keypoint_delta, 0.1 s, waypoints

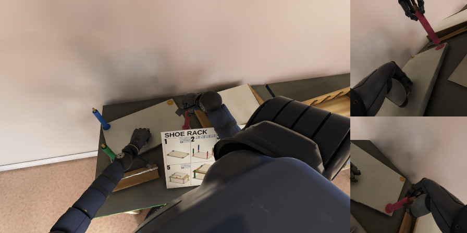R 58 587 418, -2 100 3, -39 -4 92, 16, tips 15 32 124, 20 62 125, 4 62 125, -13 57 122, -27 60 110. L -135 738 365, 16 87 47, -29 49 -82, 0, tips 21 -44 80, 17 -49 125, 6 -43 74, -10 -40 66, -22 -38 60. Base. Head -40 56. Camera 767, 0 83 55, 100 0 0

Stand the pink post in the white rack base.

R498510502495500513506501486t502517495i499488496m501494498l500500500 L498513497498502496498503496t501499501i503516493m500500500r500501500l500500500 B500500501 E501500
